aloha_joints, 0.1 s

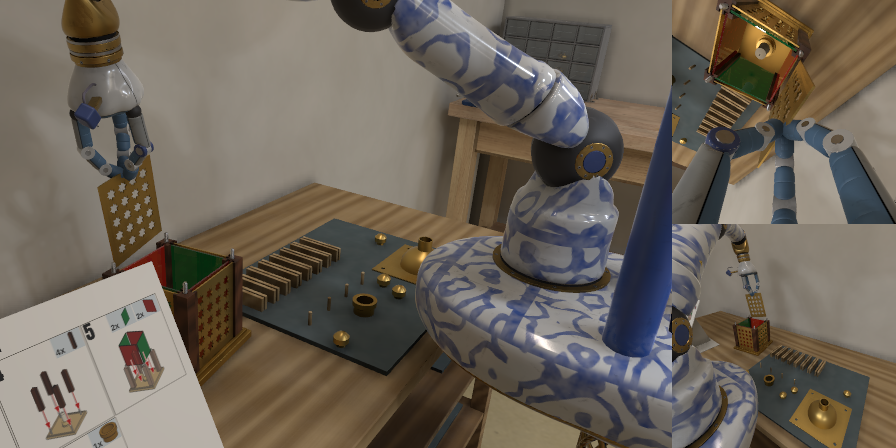R joints -35 52 1 45 -12 88 29, 570 308 281, 5 -20 -98, 99 14 2, 0, tips 0 -9 146, 5 3 145, -5 3 146. Torso joints 577. Base. Camera -58 820 542, 46 -80 -39, -85 -52 6
[-0.616, 0.902, 0.022, 0.780, -0.209, 1.539, 0.503, 0.00, 0.000, -0.009, 0.146, 0.005, 0.003, 0.145, -0.005, 0.003, 0.146, 0.577, 0.000, 0.000, 0.000]

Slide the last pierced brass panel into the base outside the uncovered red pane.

[-0.616, 0.903, 0.021, 0.793, -0.210, 1.524, 0.505, 0.17, 0.000, 0.013, 0.132, -0.020, -0.011, 0.124, 0.020, -0.011, 0.124, 0.577, 0.000, 0.000, 0.000]
